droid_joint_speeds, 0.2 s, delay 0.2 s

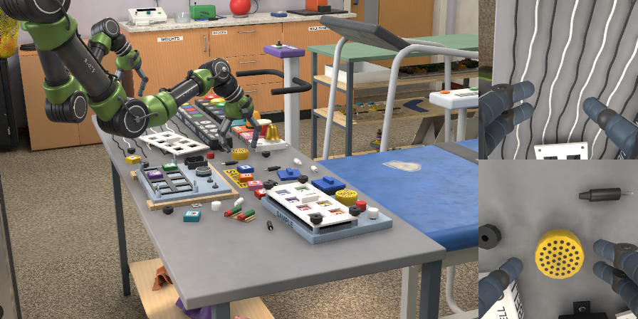R joints -31 28 78 -20 -71 -149, 623 66 840, 0 0 -100, -100 -1 0, 67, tips 0 -43 146, 12 41 147, -12 41 147. L joints 55 10 121 28 -100 146, 376 547 930, 0 0 -100, 99 14 0, 46, tips 0 32 145, 12 -31 147, -12 -31 147. Torso joints 577. Base. Camera 69 -1721 1387, 28 91 -30, 95 -30 -3

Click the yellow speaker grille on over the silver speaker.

[0.00, -0.01, -0.04, -0.01, 0.05, 0.02, 0.46, 0.000, 0.000, 0.000, 0.000, 0.000, 0.000, 0.000, 0.000, 0.000, 0.00, 0.00, 0.00, 0.00, 0.00, 0.00, 0.64, 0.000, 0.000, 0.000, 0.000, 0.000, 0.000, 0.000, 0.000, 0.000, 0.000, 0.000, 0.000, 0.00]
